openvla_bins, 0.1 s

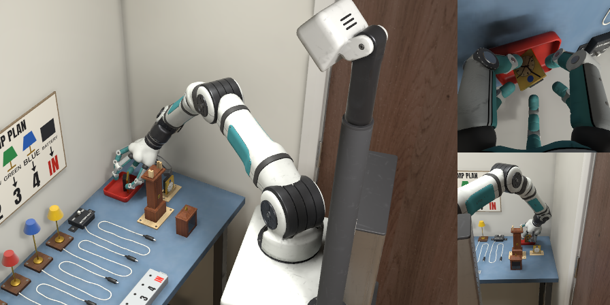R -322 74 2263, -59 69 43, -80 -46 -38, 62, tips 0 -39 147, 37 -12 147, 23 31 147, -23 32 146, -37 -12 146. Base. Camera 1501, 2 -79 -61

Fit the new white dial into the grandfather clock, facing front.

128 126 126 128 128 128 101 128 128 128 128 128 128 128 128 128 128 128 128 128 128 128 128 128 128
